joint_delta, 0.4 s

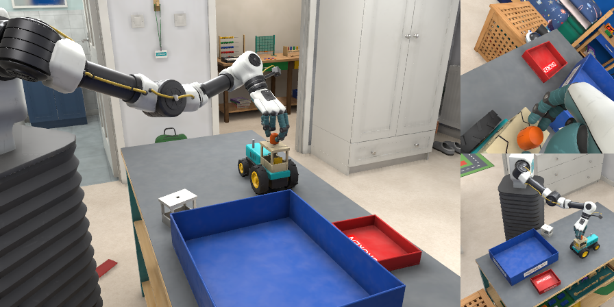R joints 59 19 40 -27 -105 98, 540 -515 183, 0 -1 -100, -49 -87 0, 33, tips 15 23 124, 24 71 125, 6 71 125, -10 40 66, -22 39 59. Torso joints 341. Base. Camera -520 -858 561, 85 39 -37, 41 -91 -2

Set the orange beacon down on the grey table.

R505499488500501508494t500504500i499496500m500496500r500500500l500500500 B500500500
